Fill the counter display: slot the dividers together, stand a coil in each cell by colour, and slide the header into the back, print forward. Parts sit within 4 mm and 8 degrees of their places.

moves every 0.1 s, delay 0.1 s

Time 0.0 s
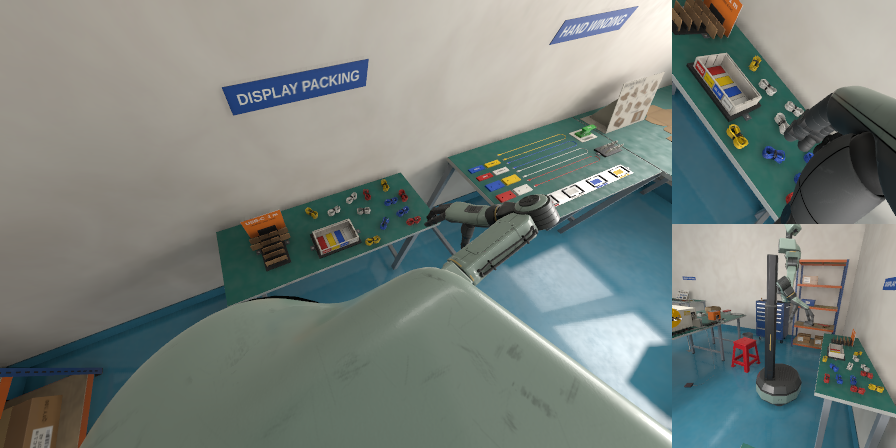C558 R592665350500600500429500570115t519487648i527625649m505626650r484626645e550632286 E455558

hold
Rm500498500
Ri497500500m500477498r500488501
Ri495500500m501448482r500451492
Ri493500499m502435455r502430465
Rm502452449r503439437
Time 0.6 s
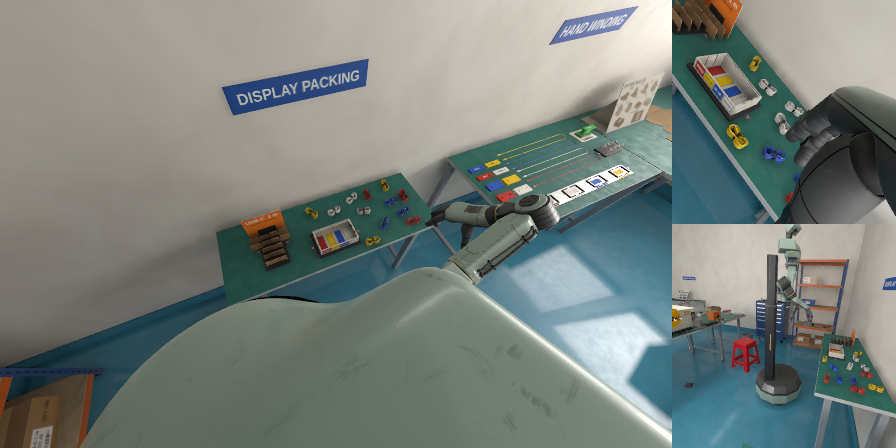C558 R592665350500600500429500570092t519487648i522624649m506574631r483578636e550632286 E455558

Rm502479463r504471444
Rm501495485
Rm501498492r500500491
Rm500500494
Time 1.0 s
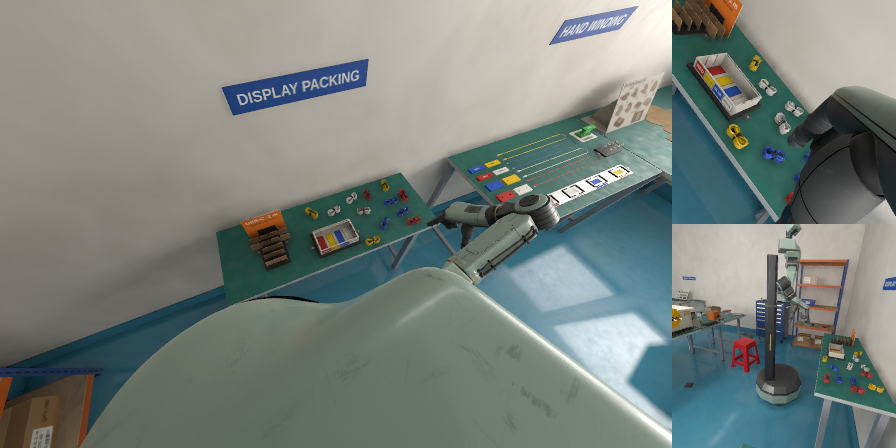C558 R592665350500600500429500570080t520487647i520621650m508552594r487549581e550632286 E455558

B500500499
B500500495
B500500490
B500500485
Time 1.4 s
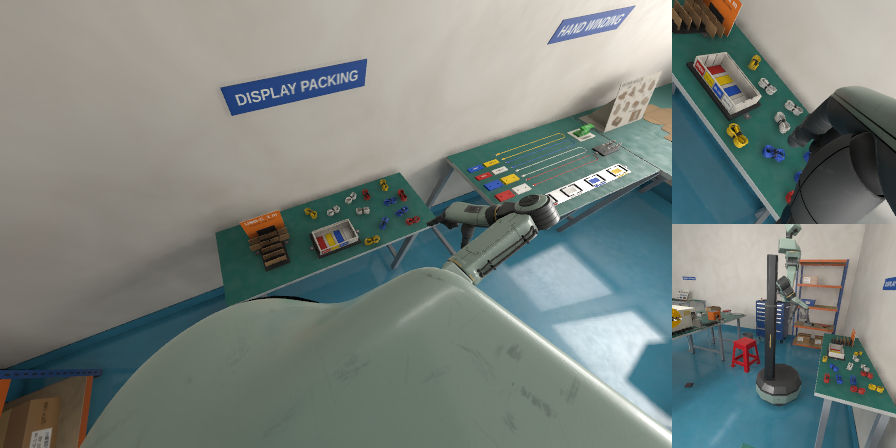C558 R592665350500600500429500570081t520487647i520621650m508553589r487548580e550632286 E455558

B500500481
B500500476
B500500471
R501500499 B500500467
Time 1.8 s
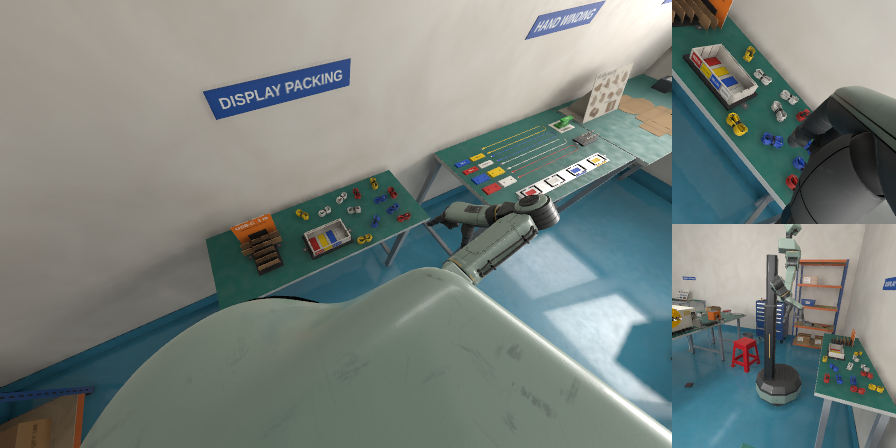C558 R592665350500600500429500570081t520487647i520621650m508553589r487548580e550632286 E455558

B500500464
B500500460
B500500455
B500500452
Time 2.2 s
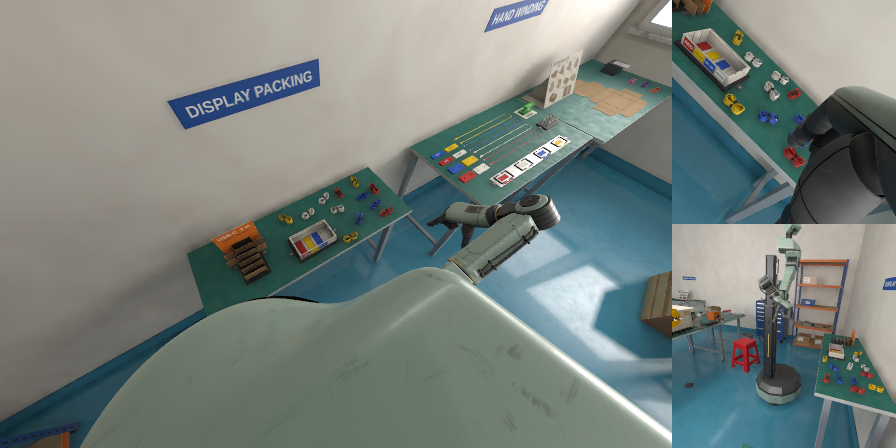C558 R593665350500600500429500570081t520487647i520621650m508553589r487548580e550631286 E455558

B500500449
B500500446
B500500442
B500500440
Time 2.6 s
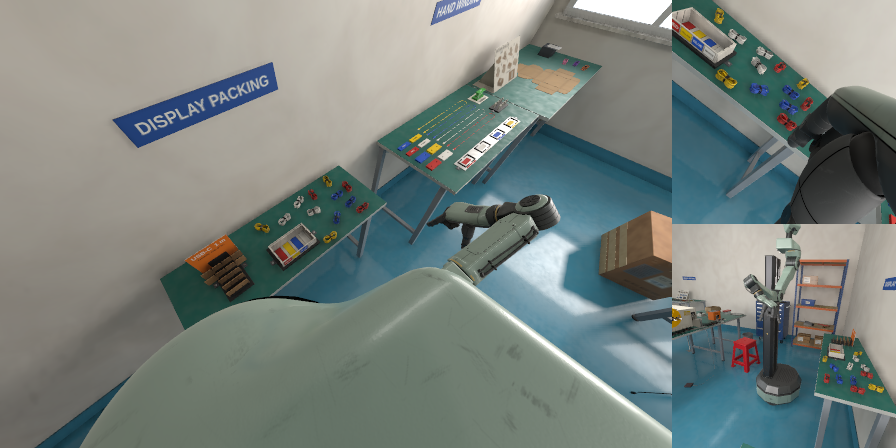C558 R593665350500600500429500570081t520487647i520621650m508553589r487548580e550631286 E455558

B500500438
B500500436
B500500434
B500500433
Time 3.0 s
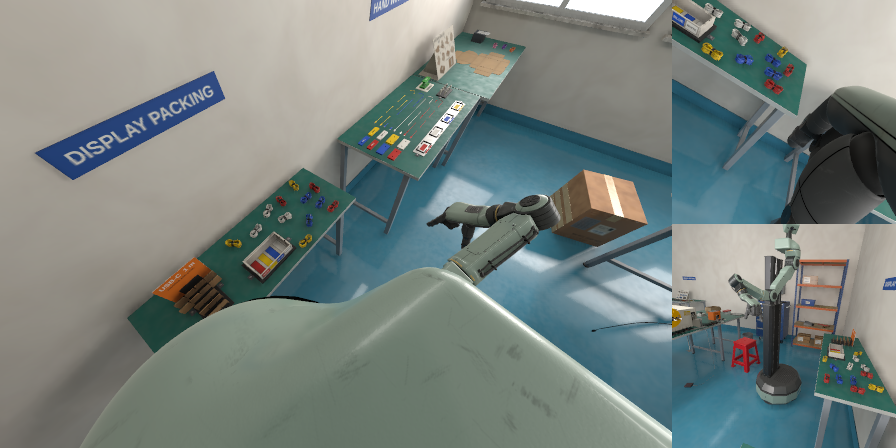C558 R593665350500600500429500570081t520487647i520621650m508553589r487548580e550631286 E455558

B500500432
R500500499 B500500431
B500500431
B500500431
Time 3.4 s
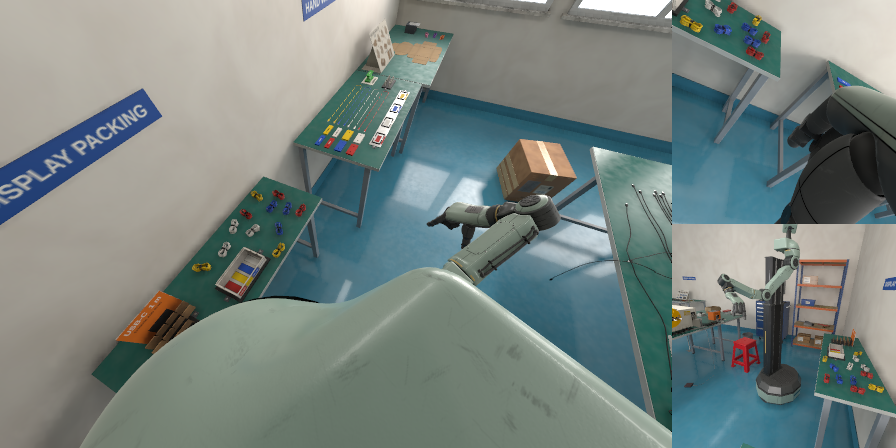C558 R593665350500600500429500570081t520487647i520621650m508553589r487548580e550632286 E455558

R500499500 B500500431
B500500431
B500500432
B500500434
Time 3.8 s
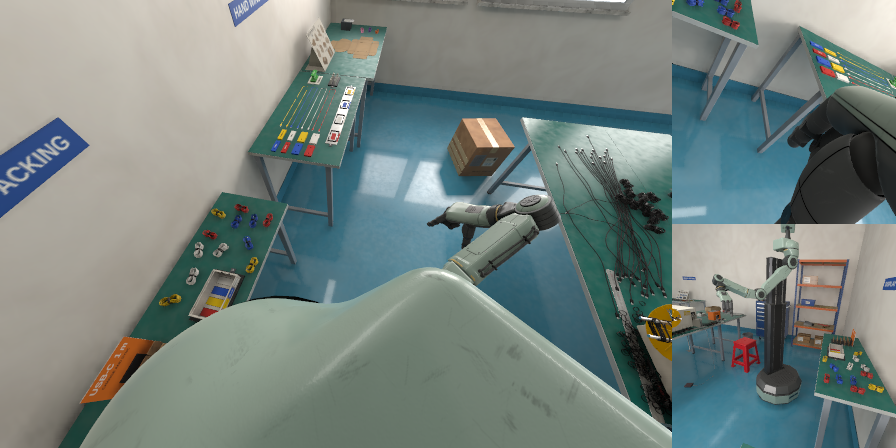C558 R593665350500600500429500570081t520487647i520621650m508553589r487548580e550631286 E455558

B500500436
B500500437
B500500439
B500500442
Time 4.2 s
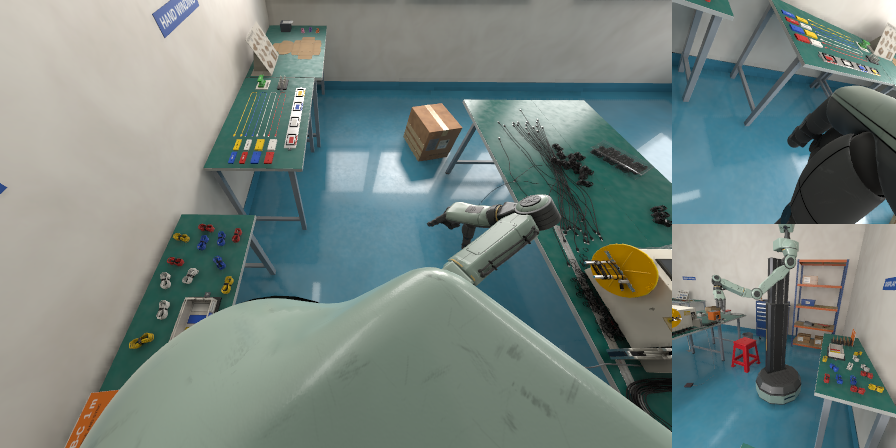C558 R593665350500600500429500570081t520487647i520621650m508553589r487548580e550631286 E455558

B500500445
R499500500 B500500448
B500500451
B500500454
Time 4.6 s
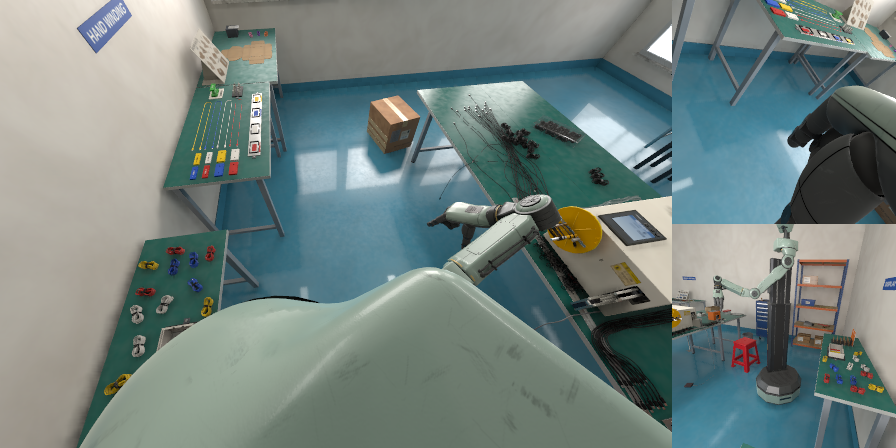C558 R593665350500600500429500570081t520487647i520621650m508553589r487548580e550631286 E455558

B500500458
B500500462
B500500467
B500500471
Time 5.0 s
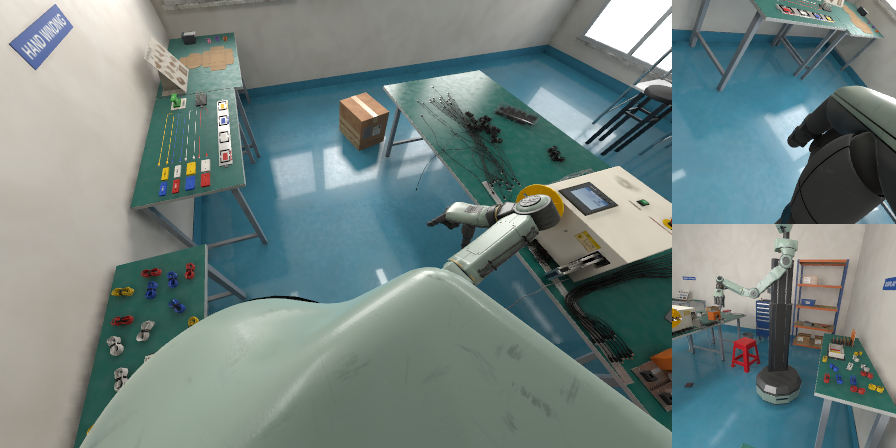C558 R593665350500600500429500570081t520487647i520621650m508553589r487548580e550631286 E455558

B500500475
R499500500 B500500479
B500500484
R499500501 B500500489
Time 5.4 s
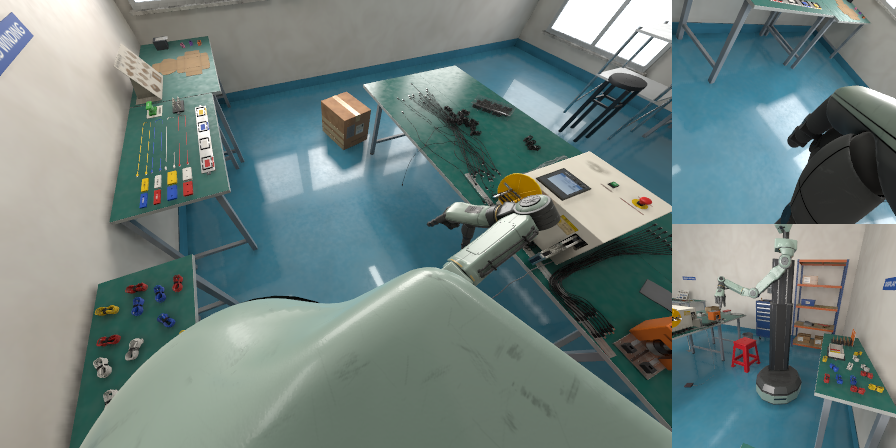C558 R593665350500600500429500570081t520487647i520621650m508553589r487548580e550632286 E455558

B500500493
B502500497
B509500500
B522500501
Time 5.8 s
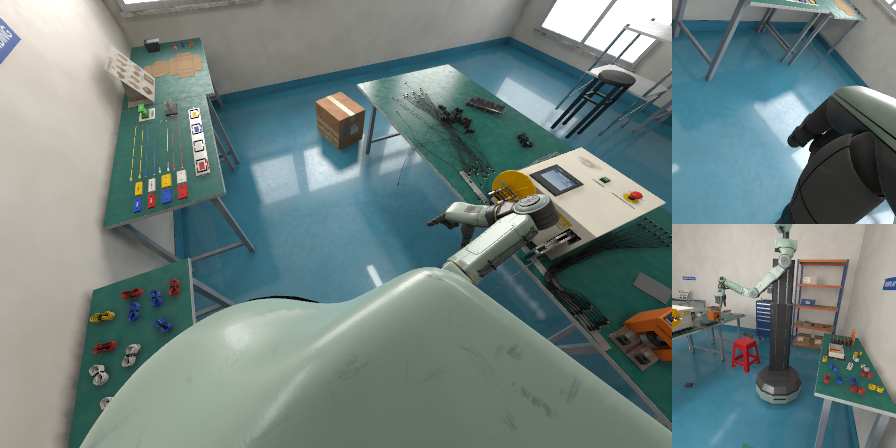C558 R592665351500600500429500570081t520487647i520621650m508553589r487548580e549632287 E455558

B535500500
B544500500
B549500500
B550500500
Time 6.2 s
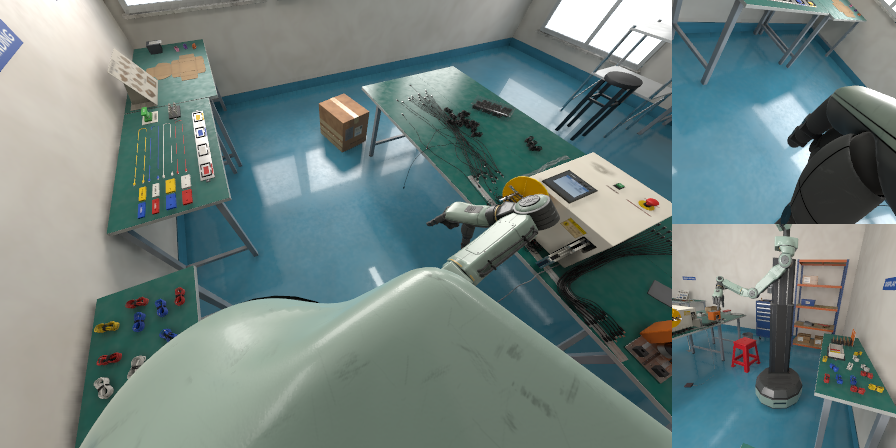C558 R593665350500600500429500570081t520487647i520621650m508553589r487548580e550632286 E455558

B547500499
B539500499
B529500500
B516500500
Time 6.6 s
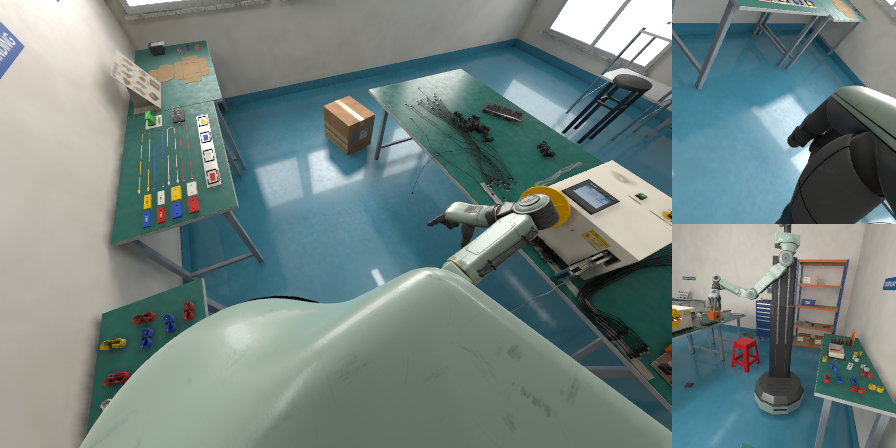C558 R593665350500600500429500570081t520487647i520621650m508553589r487548580e551632285 E455558

hold
hold
hold
hold
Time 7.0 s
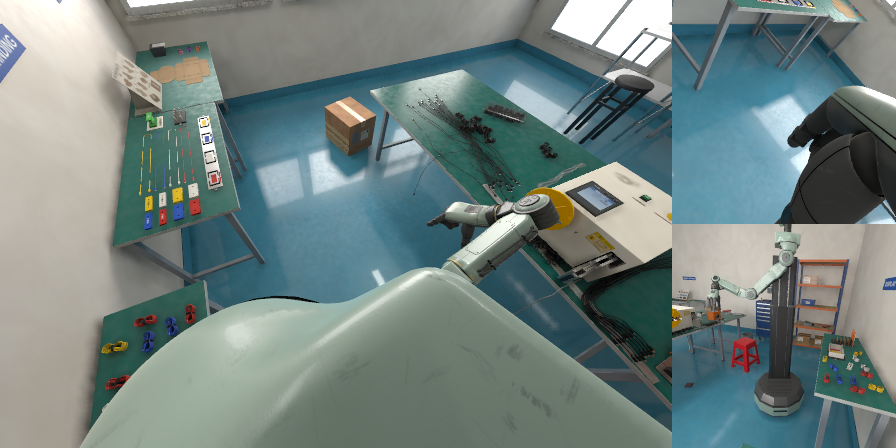C558 R592665351500600500429500570081t520487647i520621650m508553589r487548580e549632287 E455558

hold
hold
R500503499e500503500
R501508498e500509500
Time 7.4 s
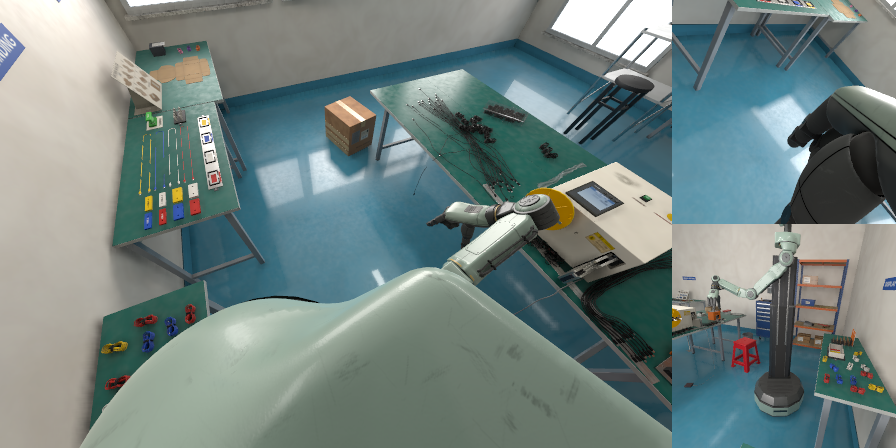C558 R593665350500600500429500570081t520487647i520621650m508553589r487548580e550632286 E455558

R501514499e500515500
R500519501e500519500
R499524501e499521500
R499525500e499521499
